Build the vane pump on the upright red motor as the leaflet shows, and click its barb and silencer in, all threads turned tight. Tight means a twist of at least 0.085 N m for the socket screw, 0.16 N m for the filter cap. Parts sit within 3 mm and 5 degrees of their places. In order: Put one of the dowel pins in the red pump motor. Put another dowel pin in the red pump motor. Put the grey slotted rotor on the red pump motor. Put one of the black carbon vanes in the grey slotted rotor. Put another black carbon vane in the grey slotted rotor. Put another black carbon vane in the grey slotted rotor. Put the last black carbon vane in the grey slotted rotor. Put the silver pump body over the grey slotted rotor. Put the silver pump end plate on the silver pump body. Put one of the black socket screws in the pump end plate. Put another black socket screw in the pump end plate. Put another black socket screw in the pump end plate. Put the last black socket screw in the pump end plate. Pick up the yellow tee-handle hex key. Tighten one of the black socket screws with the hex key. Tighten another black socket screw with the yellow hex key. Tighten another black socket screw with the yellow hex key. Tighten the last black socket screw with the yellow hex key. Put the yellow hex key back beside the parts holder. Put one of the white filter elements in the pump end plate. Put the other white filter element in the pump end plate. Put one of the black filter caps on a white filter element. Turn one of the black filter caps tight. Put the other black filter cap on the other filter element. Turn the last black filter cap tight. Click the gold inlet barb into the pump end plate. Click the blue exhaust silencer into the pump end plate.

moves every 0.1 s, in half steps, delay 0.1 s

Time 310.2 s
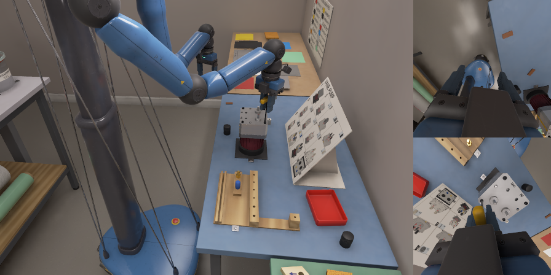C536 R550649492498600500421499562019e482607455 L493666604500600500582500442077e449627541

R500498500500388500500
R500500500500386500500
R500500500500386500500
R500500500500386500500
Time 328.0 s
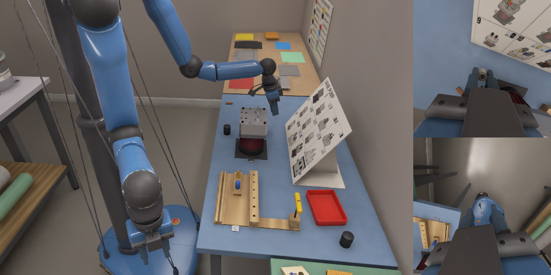C536 R462666348499600500406499465040e434627421 L571681538525597501501500400020e477621536

L482432426500520500500
L475434423498522500500
L465438425498522500500
L457442427500520500500
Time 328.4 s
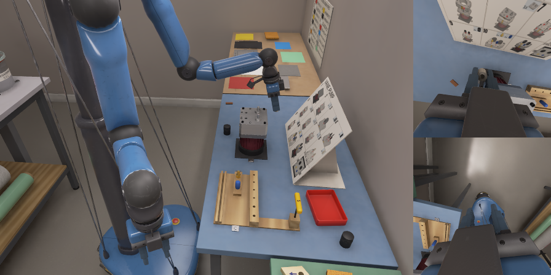C536 R462666348499600500406499465040e434627421 L567665522524597497485501401020e475622531

L446448429500518500500
L438456432498516502500
L434470443498514502500
L436486455500512500500
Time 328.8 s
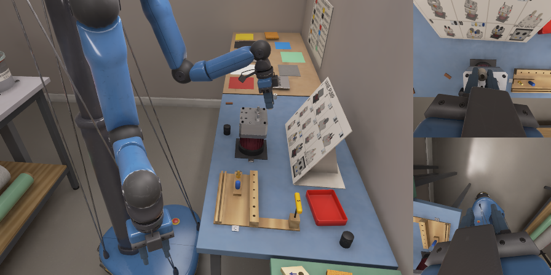C536 R462666348499600500406499465040e434627421 L556653506523597494472501404020e469624528

L454500472
L475508488
L491508496498502502500
L498504498
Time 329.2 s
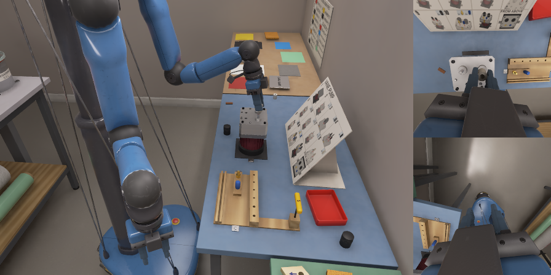C536 R461666348499600500406500465040e434627421 L545652499523597493467501406020e462625528

hold
hold
hold
L498506500
